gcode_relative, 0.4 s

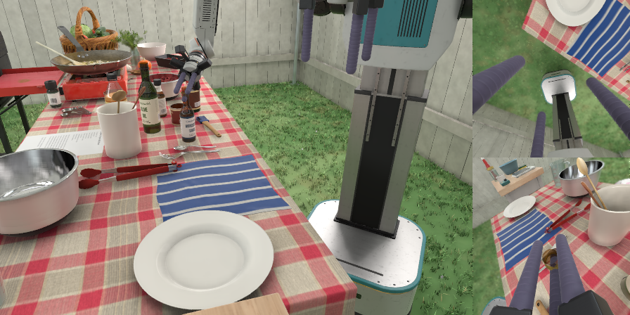R 432 -556 173, 87 27 -42, 46 -77 45, 27. L 629 -23 366, 0 0 -100, 0 -100 0, 116. Camera 1279 137 499, -77 -45 -46, -50 87 -1

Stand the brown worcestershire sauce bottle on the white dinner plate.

T1 G91 G1 X0.7 Y0.3 Z8.8 A0.0 B0.0 C0.0 S18.0
